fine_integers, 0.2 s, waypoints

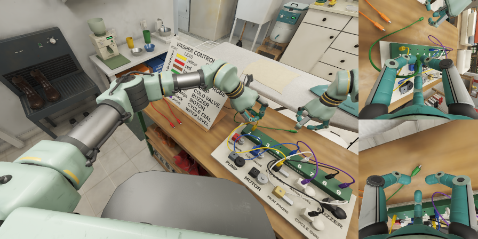R 550 -493 881, 0 0 -100, -100 -10 0, 34, tips 0 -25 132, 21 12 133, -22 12 132. L 499 -250 980, -2 -73 -69, 0 -69 73, 7, tips 0 13 146, 11 -6 145, -7 -5 145. Base. Camera 102 6 1408, 62 8 -78, 12 -99 0
54967,-49258,88086,23248,-21105,-57,3363,0,-2462,13240,2133,1215,13275,-2199,1245,13250,49911,-24981,97987,23281,-78,-246,670,0,1280,14589,1072,-617,14537,-749,-477,14539,0,0,0

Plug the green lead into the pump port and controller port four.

55324,-50264,85485,26034,-17549,-77,2979,0,-2362,13240,2033,1215,13275,-1999,1145,13250,49920,-24962,97991,23284,-79,-247,2153,0,-1153,13072,-1736,1456,11945,1861,1204,12335,1,8,-2
